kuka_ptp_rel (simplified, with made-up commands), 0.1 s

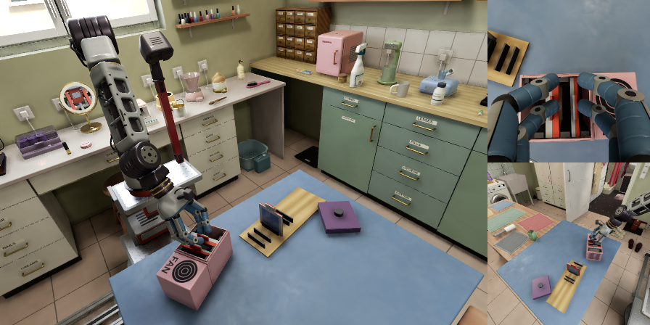R joints 9 12 126 51 23 10, 777 -4 160, 47 23 -85, 45 -89 1, 20, tips 18 -18 147, 18 18 147, -18 18 147, -18 -20 147. Torso joints 466. Base. Camera 1288 -168 725, -70 46 -56, 60 80 -9

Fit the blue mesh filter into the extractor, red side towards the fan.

PTP_REL {A1 -3.56, A2 -0.06, A3 -0.09, A4 -4.19, A5 -2.27, A6 8.59}
GRIP(20.2)
